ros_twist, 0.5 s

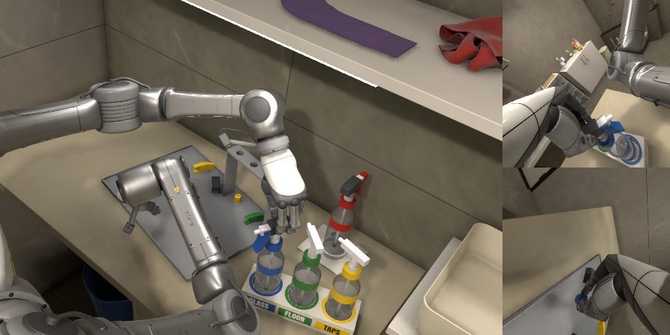R 519 204 68, 62 0 -79, -24 95 -19, 3, tips 16 35 134, 17 61 136, 7 49 67, -11 47 60. L 615 -128 238, 11 -7 -99, 27 96 -4, 17, tips 15 -31 134, 25 -64 135, 7 -64 135, -11 -47 60. Base. Camera 29 -606 976, 55 55 -63, 75 -65 10

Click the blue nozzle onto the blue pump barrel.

right_twist: {linear: {x: -0.038, y: -0.154, z: 0.024}, angular: {x: -0.75, y: -0.79, z: 0.67}}
right_gripper: {position: 0.000}
right_thumb: {thumb_x: 0.000, thumb_y: 0.000, thumb_z: 0.000}
right_index: {index_x: 0.000, index_y: 0.000, index_z: 0.000}
right_middle: {middle_x: 0.000, middle_y: 0.000, middle_z: 0.000}
right_ring: {ring_x: 0.000, ring_y: 0.000, ring_z: 0.000}
left_twist: {linear: {x: 0.000, y: 0.000, z: 0.000}, angular: {x: 0.00, y: 0.00, z: 0.00}}
left_gripper: {position: 0.002}
left_thumb: {thumb_x: 0.000, thumb_y: 0.000, thumb_z: 0.000}
left_index: {index_x: 0.000, index_y: 0.000, index_z: 0.000}
left_middle: {middle_x: 0.000, middle_y: 0.000, middle_z: 0.000}
left_ring: {ring_x: 0.000, ring_y: 0.000, ring_z: 0.000}
cmd_vel: {linear: {x: 0.000, y: 0.000}, angular: {z: 0.000}}
